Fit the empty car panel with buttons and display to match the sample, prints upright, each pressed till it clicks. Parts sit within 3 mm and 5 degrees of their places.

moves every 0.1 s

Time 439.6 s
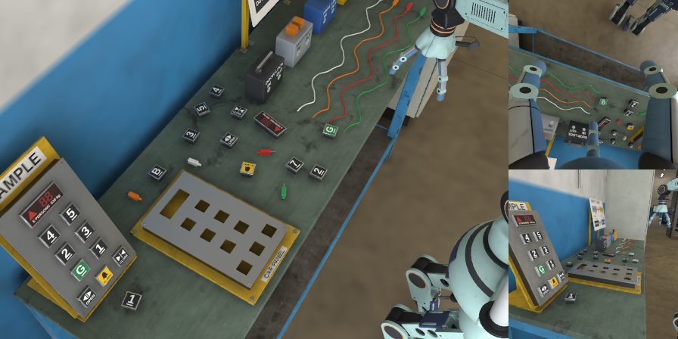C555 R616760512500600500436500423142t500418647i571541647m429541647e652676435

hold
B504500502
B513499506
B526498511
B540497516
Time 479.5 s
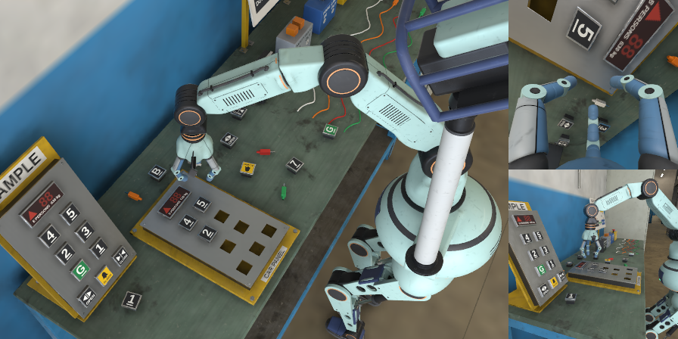C555 R469801459500600499412501547057t500464647i532518646m469518647e550705461

R488507560501498500500
R488508560
R489507558501498500500
R490507554
R491506546500499501500
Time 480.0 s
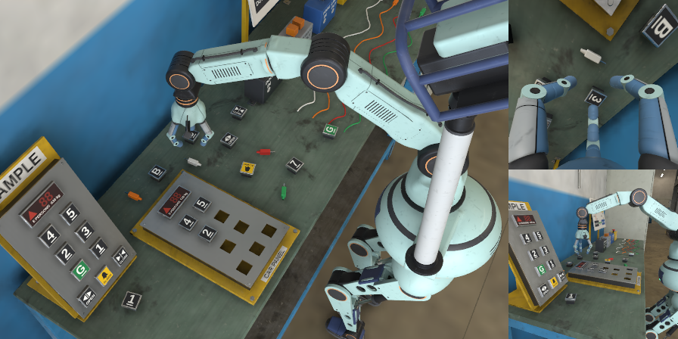C555 R462805493501600500410501544057t500464647i532518646m469518647e544716475

R493504533500499501500
R496502521
R498501509
R499500503501500500500
hold
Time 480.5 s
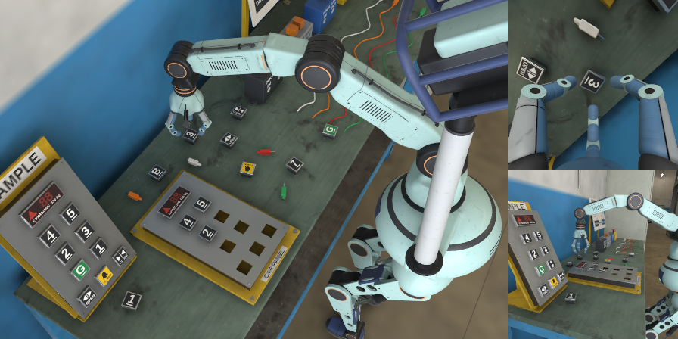C555 R460806501500600500410500543057t500464647i532518646m469518647e542722480

hold
hold
R501509500
R501517500
R501520500
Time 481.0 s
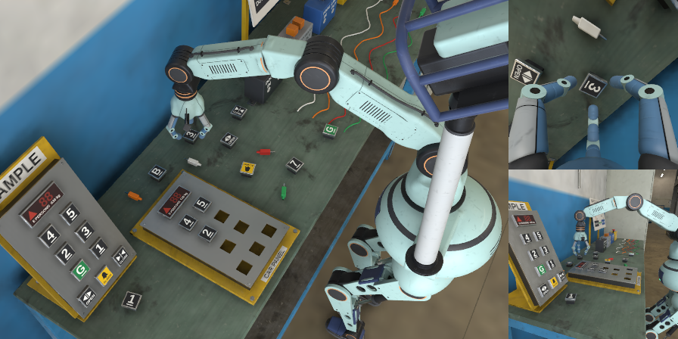C555 R460809501500600500410500543057t500464647i532518646m469518647e541722480

R500518500
R500511500
hold
hold
hold
Rt500513500i490494500m511494500
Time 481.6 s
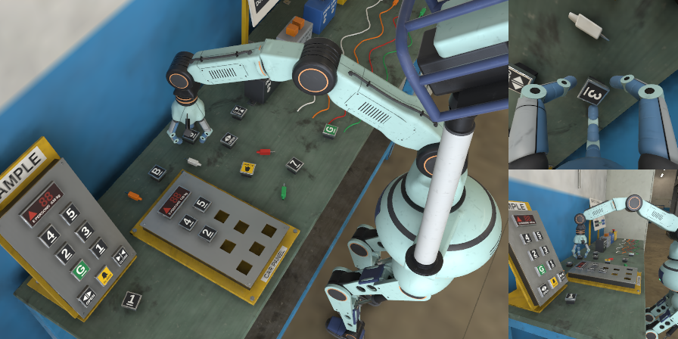C555 R460814501500600500410500543057t500464647i532518646m469518647e540724480

hold
Rt500512500i490494500m511494500
Rt500501499i499500499m502499499
Rt500505497i493497497m507496496
Rt500509496i488494495m513493494
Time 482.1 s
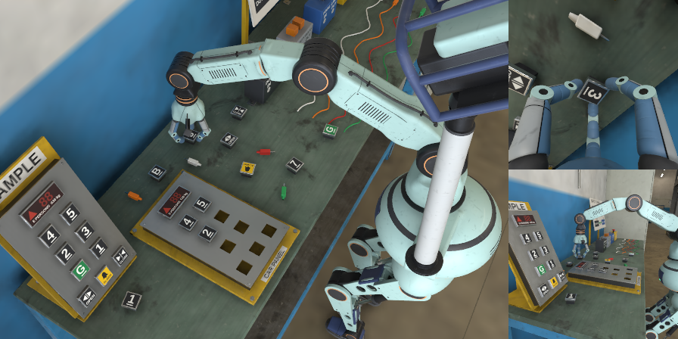C555 R460814501500600500410500543040t500474647i526514647m475514647e540724480

Rt500512496i484492494m516491493
hold
Rt500510496i485492494
hold
Rm516492494
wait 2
R500493500
R500484500
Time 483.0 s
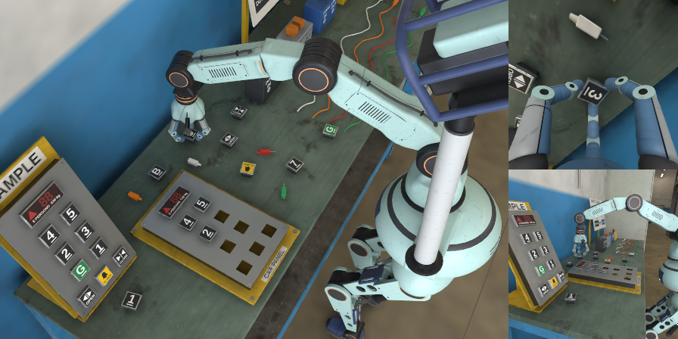C555 R460812501500600500410500543038t500476646i525514646m476513647e541724480

R501476498
R503472494
R507469481
R511469467500501500500
R516480454500502500500i484493494m516493494
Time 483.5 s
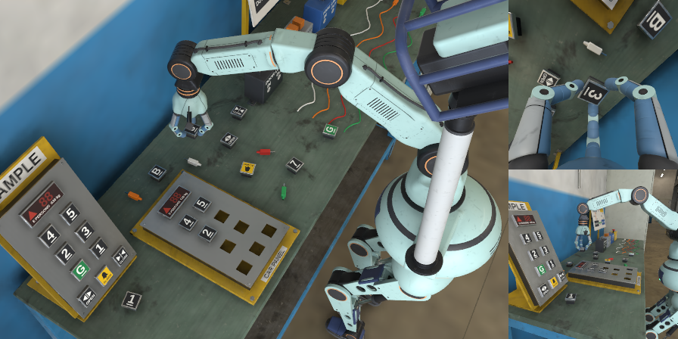C555 R464797491499600500410499544038t500476646i525514646m476514647e546713476

R519493446
R520501443500502499500
R519503444
R519504445499502500500
R519504444499502500500
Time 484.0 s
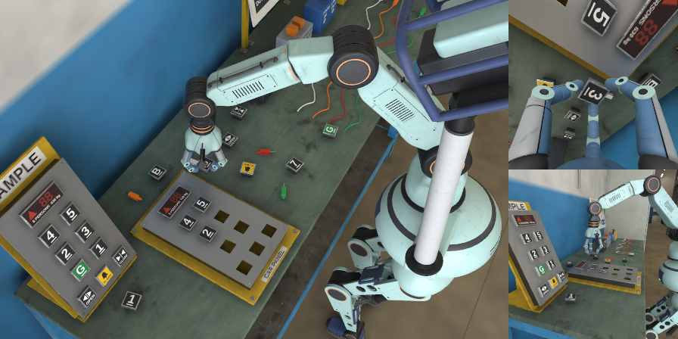C555 R474798463500600501412499547038t500476646i525514646m476514647e554701463

R520504444499502499500
R519504445
R517503450499501500500
R514503458499502500500
R510502471
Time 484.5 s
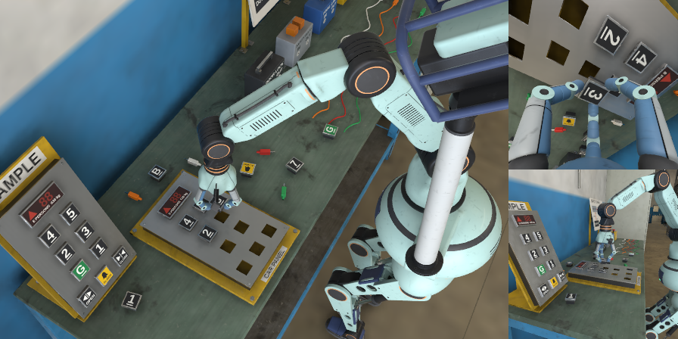C555 R484800434500600500413500550038t500476646i525514646m476514647e559696452

R506501482
R503500491
Rt500509497i483494494m516493493
hold
hold
hold
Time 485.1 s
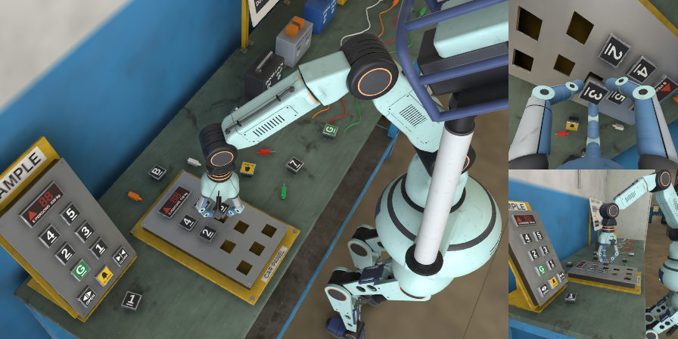C555 R485800431500600500413500550038t500476646i525515646m476514647e560695451

R500505501
R500510501500501500500
R500513501
R500514501
R500513500
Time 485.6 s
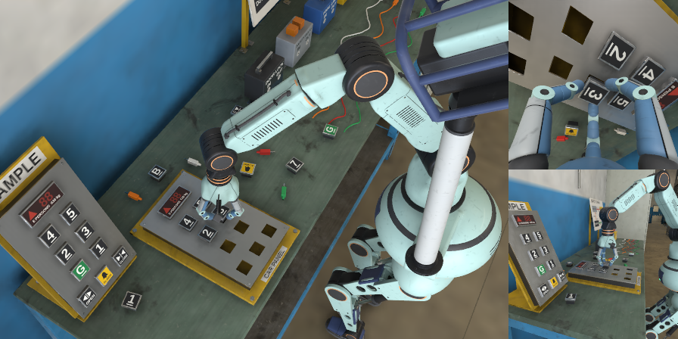C555 R486805431500600500414500551038t500476646i525515646m476514647e558697451

R500510500i484494494m517494494
hold
R500501500
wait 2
Rt500504498i492497497m509497497
Rt500501500i499500500m501500500
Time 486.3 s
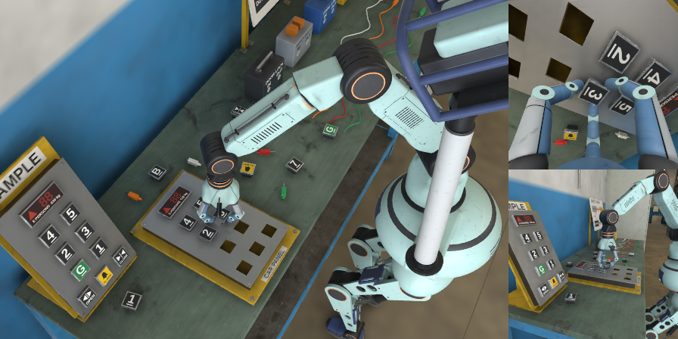C555 R486807431500600500414500551038t500476646i525514646m476514646e557698450

Rt500498500i502501500m498501500
Rt500496500i503502500m496502500
Rt500489500i508505500m492505500
Rt500488500i508506500m491506500
Rt500489500i508505500m491505500
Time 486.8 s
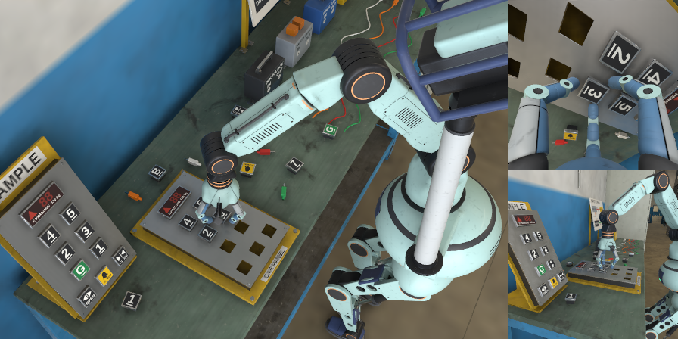C555 R486807431500600500414500551054t500465647i531518646m470517646e557698450

Ri506504500m493504500
R500501500t500499500i503501500m497502500
Rt500506499i494496499m506497499
Rt500511498i488493498m512493498
Rt500513497i484491496m516491496
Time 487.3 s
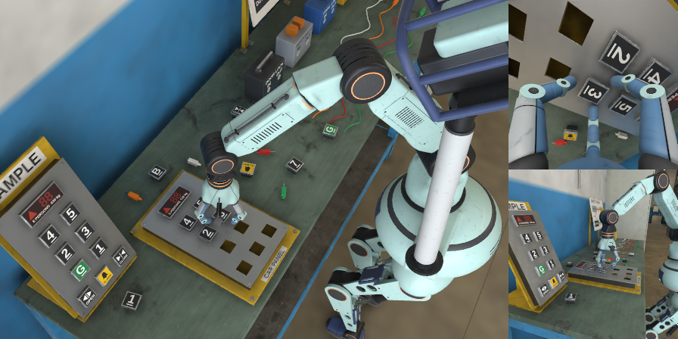C555 R486808431500600500414500551058t500464646i533519646m468518645e557698450

Rt500510498i487493497m512493497
R500495500t500493502i506504502m493504502
R500485500t500490503i508505503m491506503
R502482501t500490502i508506502m490507503
R502489502t500497501i503502501m496502501
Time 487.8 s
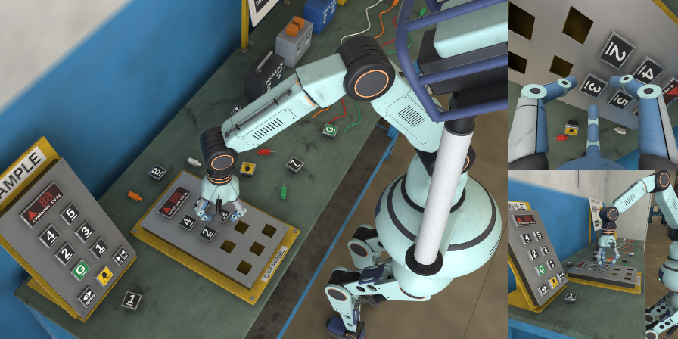C555 R486803431500600500414500551058t500463647i532518647m468519647e559696451

R501497501501500500500m501500500
Rt500501500i499499500
hold
hold
R503500503
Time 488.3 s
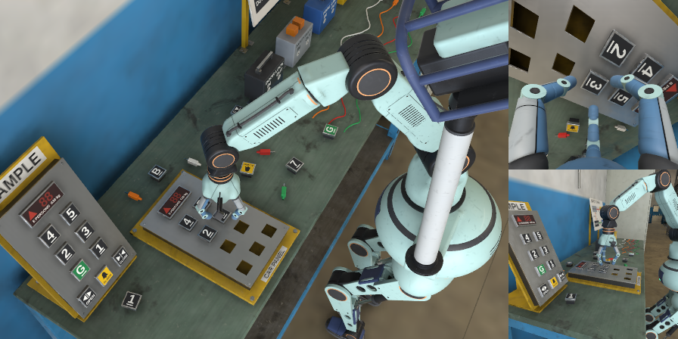C555 R486802431500600500414500551058t500463647i532519647m468519647e559696451

R508500508
R517501517500499500500
R527502526500498500500
R535501535500497500500
R540501540500497500500
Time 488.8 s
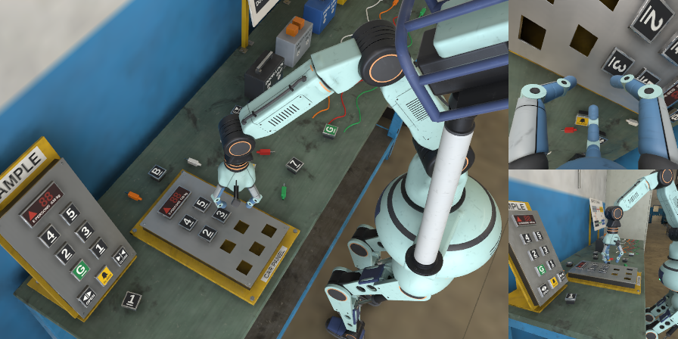C555 R497803443499600500412499548058t500463647i532518647m468519647e567689456

R543502543500497500500
R544502544501497499500
R544502544501497499500
R544502544500497499500
R543502543500497499500
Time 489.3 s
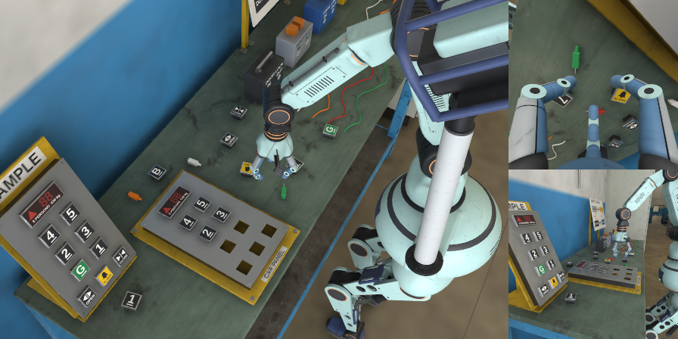C555 R520804467499600500410499543058t500463647i532518647m468519647e584681465

R543502543501497499500
R543502543
R544501544501498499500
R544501544501497499500
R544502544501497499500
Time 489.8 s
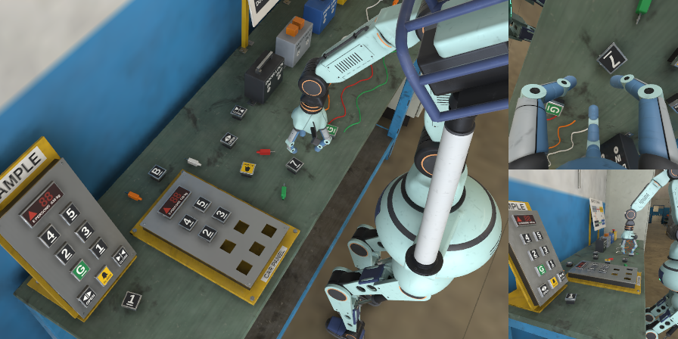C555 R544805490499600500408499539058t500463647i532518647m468519647e598676468

R541502542501497499500
R536502537501497499500
R528501529
R519501520501499499500
R510500511
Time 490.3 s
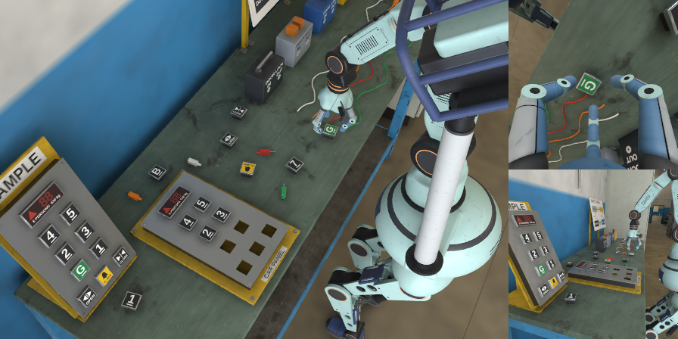C555 R561805508499600500406499535058t500463647i532518647m468519647e602676469

hold
hold
hold
hold
R500508500
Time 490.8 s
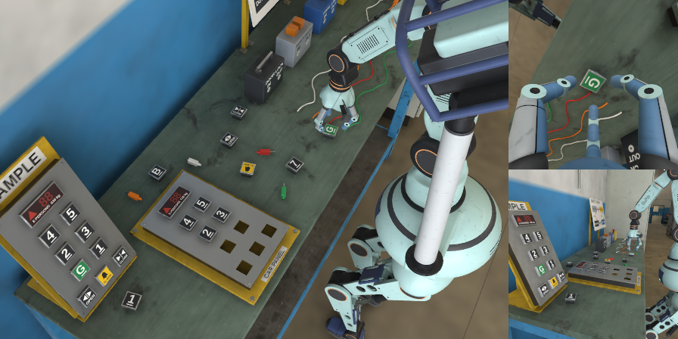C555 R562805509500600500406500535058t500463647i532518647m468519647e602676469

R500516499500499500500
R500519499
R500517500
R500511500
hold
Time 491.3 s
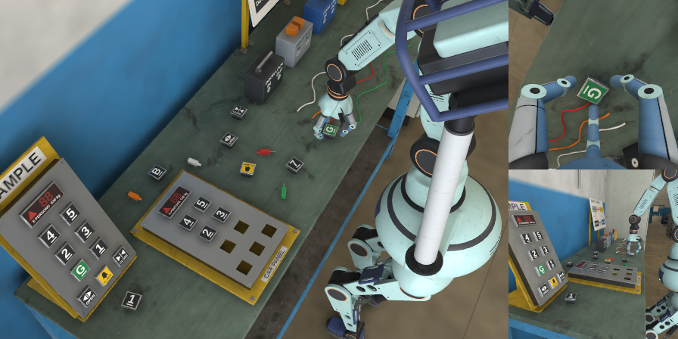C555 R562814509500600500406500534058t500463647i532518647m468519647e596678475

hold
hold
Rt500513500i489494500m511493500
hold
Rt500512499i488493499m511493499
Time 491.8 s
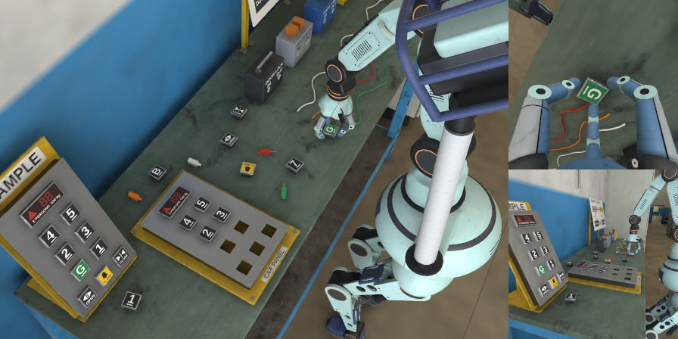C555 R562814509500600500406500534042t500473647i526515648m475515647e596678475

Rt500502499i496498498m504498498
Rt500505497i491495495m509495495
Rt500510495i485492493m514492493
Rm514493494
hold
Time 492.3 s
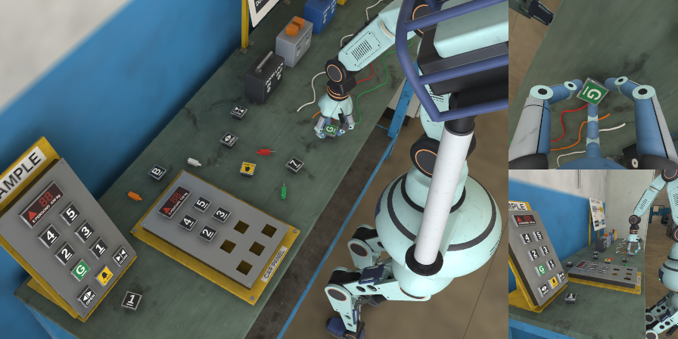C555 R562814509500600500406500534039t500474646i525514646m476513646e596678475

hold
R500492500
R500484500
R499476498
R497469494
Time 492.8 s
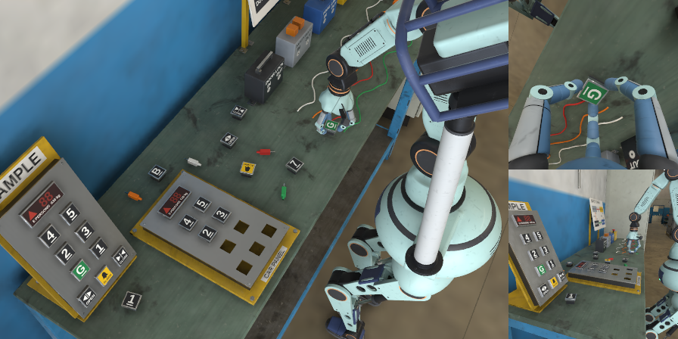C555 R562809509500600500406500534039t500474646i525514646m476513646e601676470

R488464483500501500500
R478465471500502500500
R470478460500502500500
R464492453499502500500
R462501450499502500500
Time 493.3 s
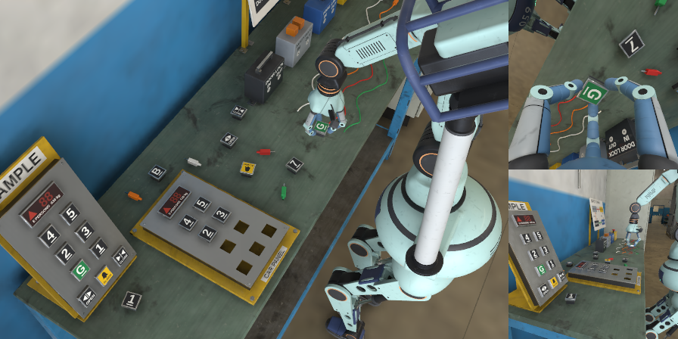C555 R549793491500600501407499537039t500474646i525514646m476513646e610674463

R461504448499503500500
R461505447499503500500
R461505448498503501500
R461505449498502501500
R461505448499502501500
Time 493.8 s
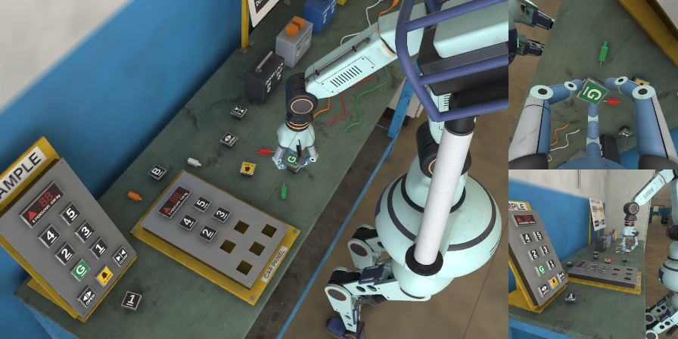C555 R529795464500600501409500542039t500474646i525514646m476513646e596676463

R461505447499503501500t500508497i485494494m514494494
R462505448
R461505448499502500500
R461505448499503500500
R461506449499503501500
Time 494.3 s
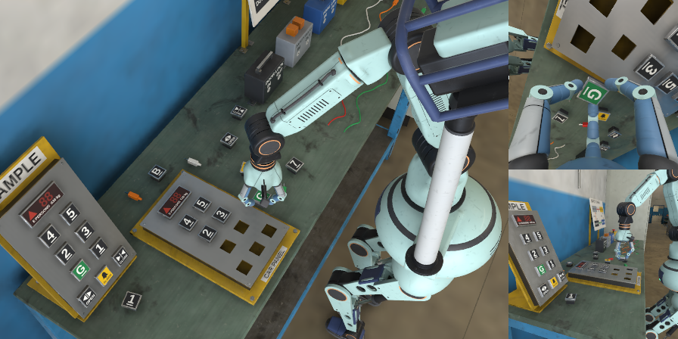C555 R511797438501600502411500545039t500474646i525514646m476513646e576684455

R462506449499502501500
R465505452499502501500
R469504458499502501500
R478503471
R486503482499501501500
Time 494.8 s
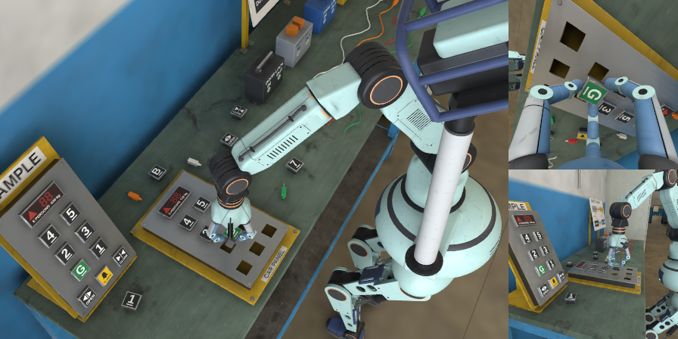C555 R492799412500600501413500549039t500474646i525514646m476513646e562695443

R494502492m515495495
R498501498
hold
R500500500
hold
hold
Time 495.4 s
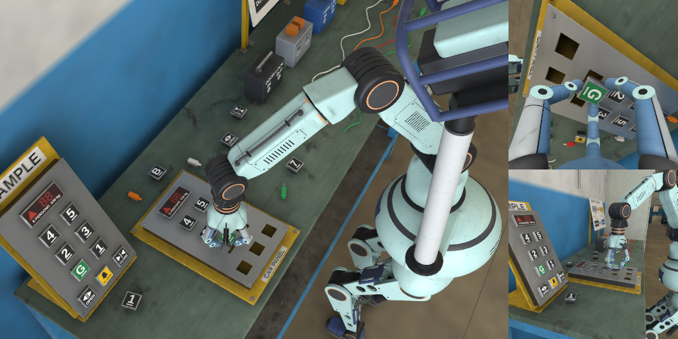C555 R490800410500600501413499550039t500474646i525514646m476514646e561696442

R500505499
R500510499
R500513499
R499513499
R500512500
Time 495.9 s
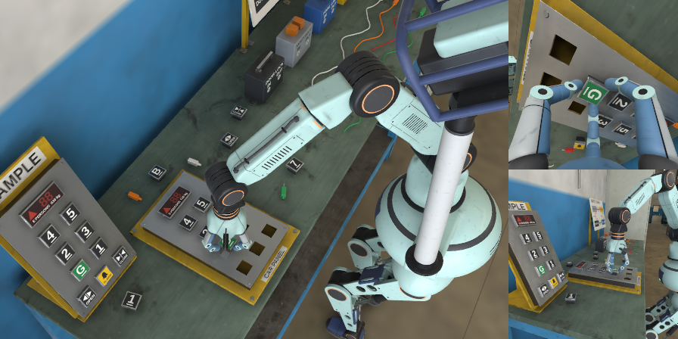C555 R490805409500600501413499550039t500474646i525514646m476514646e559698441

R500510500
R500506500
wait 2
Rt500504499i492497498m508497498
Rt500499500i499500500m500499500
Rt500498500i502501500m498501500
R500501500t500496500i503502500m497502500
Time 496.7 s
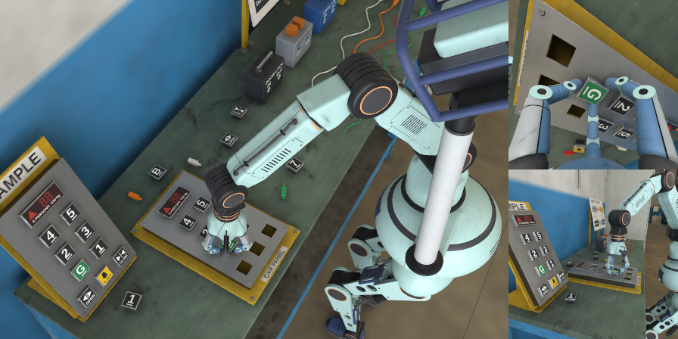C555 R490807409499600501413499550042t500473646i526515647m474514647e558699441

Rt500492500i507504500m494504500
Rt500492500i507505500m493505500
Ri507505500m493505500
Ri505503500m495504500
Ri504502500
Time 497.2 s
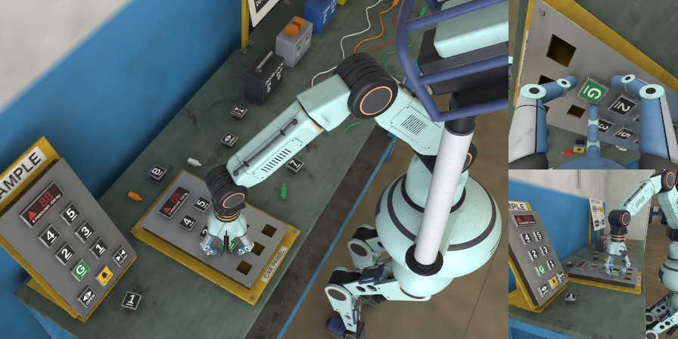C555 R490807409499600501413499550059t500464646i533519646m467519646e558699441

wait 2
Ri500500501
Rm500500501
R500495500i499499501
R500486500m502498500
R500479506500498500500i497499500
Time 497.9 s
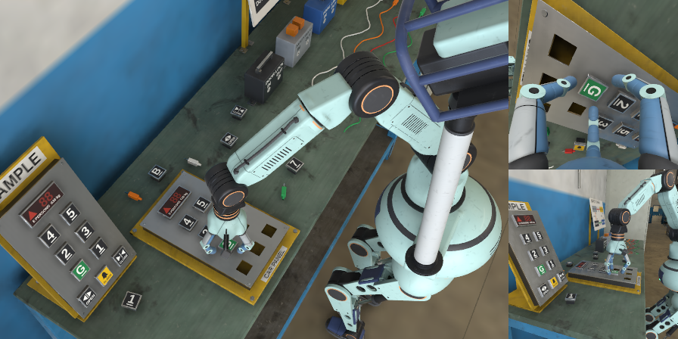C555 R490805409499600500413499550061t500464646i534520647m466520647e559698441

R500476516500493499500i497499500
R500481531500485499500m501499500
R499491548500476500500
R499500560500470500500
R499505563500469500500
